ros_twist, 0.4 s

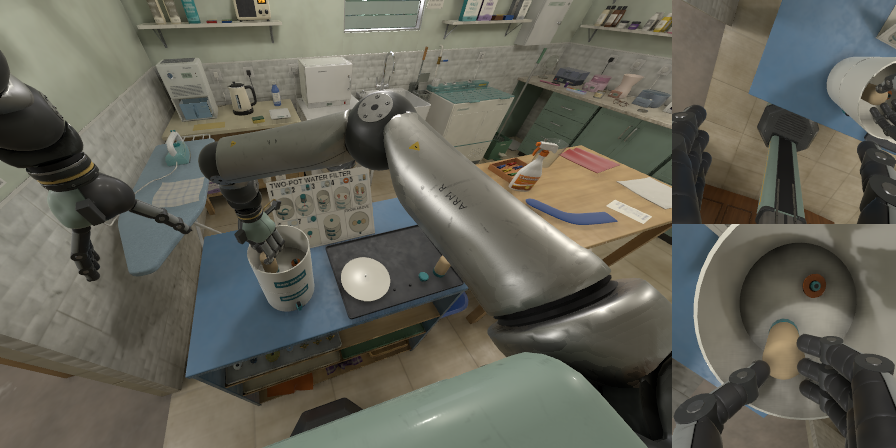R 564 69 1100, 1 -1 -100, -66 -75 0, 23, tips 0 -21 145, 23 20 146, 0 19 147, -23 20 146. L 485 261 1291, 0 1 -100, 35 -94 -1, 126, tips 0 76 145, 23 -74 147, 0 -74 147, -23 -74 147. Base. Head -16 46. Camera 133 -20 1621, 67 -19 -72, -27 -96 0

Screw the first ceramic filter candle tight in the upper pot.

right_twist: {linear: {x: 0.001, y: 0.000, z: -0.016}, angular: {x: 0.00, y: 0.00, z: 0.00}}
right_gripper: {position: 0.017}
right_thumb: {thumb_x: 0.000, thumb_y: 0.006, thumb_z: -0.001}
right_index: {index_x: 0.000, index_y: -0.003, index_z: 0.000}
right_middle: {middle_x: 0.000, middle_y: -0.007, middle_z: -0.002}
right_ring: {ring_x: 0.000, ring_y: -0.003, ring_z: 0.000}
left_twist: {linear: {x: 0.000, y: 0.000, z: 0.000}, angular: {x: 0.00, y: 0.00, z: 0.00}}
left_gripper: {position: 0.126}
left_thumb: {thumb_x: 0.000, thumb_y: 0.000, thumb_z: 0.000}
left_index: {index_x: 0.000, index_y: 0.000, index_z: 0.000}
left_middle: {middle_x: 0.000, middle_y: 0.000, middle_z: 0.000}
left_ring: {ring_x: 0.000, ring_y: 0.000, ring_z: 0.000}
cmd_vel: {linear: {x: 0.000, y: 0.000}, angular: {z: 0.000}}
head: {pan: 0.00, tilt: 0.00}
